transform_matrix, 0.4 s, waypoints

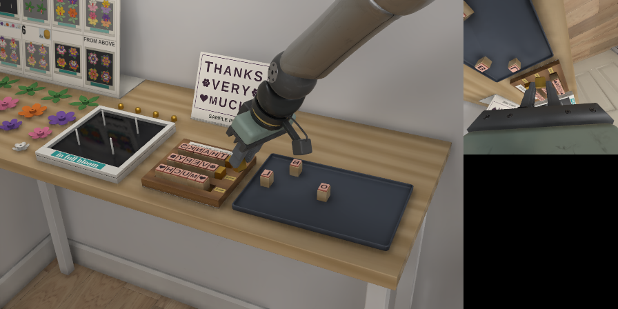R 636 -111 88, 47 -10 -88, 34 94 8, 21. Base. Camera 204 720 705, 40 -74 -55, -89 -45 -4
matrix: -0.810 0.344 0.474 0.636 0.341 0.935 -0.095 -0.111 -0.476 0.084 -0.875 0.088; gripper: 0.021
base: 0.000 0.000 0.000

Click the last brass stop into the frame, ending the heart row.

matrix: -0.738 0.064 0.672 0.673 0.063 0.998 -0.025 -0.091 -0.672 0.024 -0.740 0.088; gripper: 0.000
